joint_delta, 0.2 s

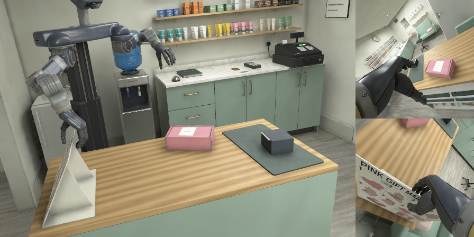R joints 52 80 -62 33 74 -92 -73, 533 -527 1092, -25 -31 -92, 58 71 -40, 36, tips 15 21 124, 21 72 125, 4 72 125, -13 73 122, -27 76 109. L joints 96 96 -79 135 77 -41 31, 413 223 1238, 32 -12 -94, -88 32 -34, 96, tips 15 12 123, 21 -104 125, 4 -106 126, -13 -106 121, -27 -101 104. Torso joints 732. Base. Camera 1536 -1084 1555, -59 72 -35, 79 60 -8

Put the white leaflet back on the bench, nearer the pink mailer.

R500500500501500500500499t500502500i500498500m500498499r500498500l500498500 Lt500500501i500499500m500500500r500500500l499497498 B500500500
